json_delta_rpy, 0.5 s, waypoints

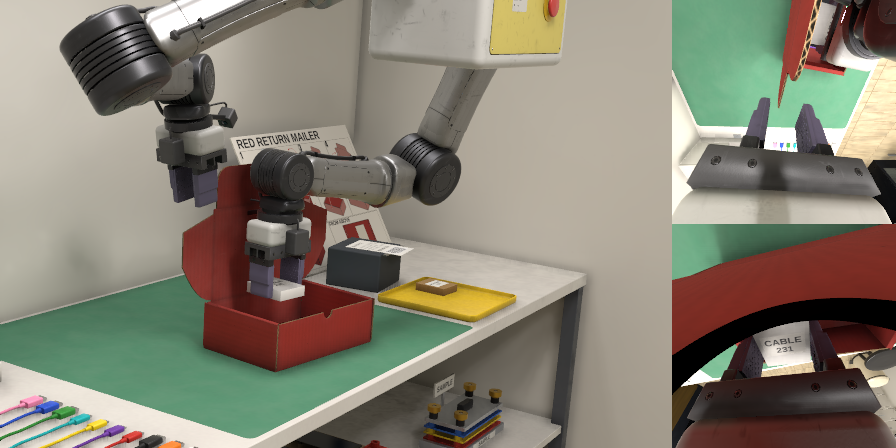R 236 118 105, 0 0 -100, -13 -99 0, 55. L 323 217 246, -3 -17 -99, -99 12 1, 34. Camera -702 1506 546, 51 -84 -20, -85 -53 7

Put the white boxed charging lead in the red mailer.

{"right": {"position": {"x": -0.6, "y": 0.1, "z": -40.9}, "rotation": {"roll": 0.1, "pitch": 0.0, "yaw": 0.0}, "grip": 0.57}, "left": {"position": {"x": -0.1, "y": 0.4, "z": 0.0}}}
